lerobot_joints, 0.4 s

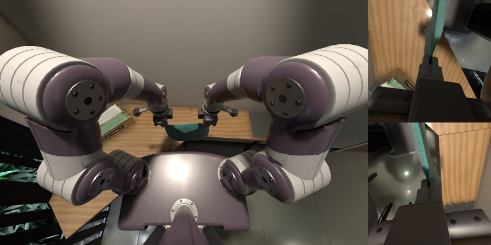R joints -21 -7 27 127 0 32 -69, 289 -102 1093, 1 0 -100, 100 0 1, 4. L joints -23 -8 30 125 0 32 -68, 289 94 1093, 1 -1 -100, -100 1 -1, 4. Torso joints 809. Base. Head 0 63. Camera 4 0 1665, 45 0 -89, 0 -100 0
{"right_j1.pos": -21.0, "right_j2.pos": -7.0, "right_j3.pos": 27.2, "right_j4.pos": 127.4, "right_j5.pos": -0.3, "right_j6.pos": 31.8, "right_j7.pos": -68.5, "right_grip.pos": 5, "left_j1.pos": -22.6, "left_j2.pos": -8.2, "left_j3.pos": 29.7, "left_j4.pos": 125.3, "left_j5.pos": 0.1, "left_j6.pos": 32.5, "left_j7.pos": -68.1, "left_grip.pos": 4, "t1.pos": 808.9, "forward.pos": 0.0, "left.pos": 0.0, "turn_left.pos": 0.0, "pan.pos": 0.1, "tilt.pos": 62.9}

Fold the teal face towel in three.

{"right_j1.pos": -21.3, "right_j2.pos": -7.0, "right_j3.pos": 27.1, "right_j4.pos": 127.4, "right_j5.pos": -0.4, "right_j6.pos": 31.9, "right_j7.pos": -68.0, "right_grip.pos": 2, "left_j1.pos": -22.4, "left_j2.pos": -8.4, "left_j3.pos": 29.8, "left_j4.pos": 125.5, "left_j5.pos": 0.2, "left_j6.pos": 32.4, "left_j7.pos": -68.5, "left_grip.pos": 0, "t1.pos": 808.9, "forward.pos": -0.9, "left.pos": 4.1, "turn_left.pos": 1.3, "pan.pos": 0.2, "tilt.pos": 62.9}
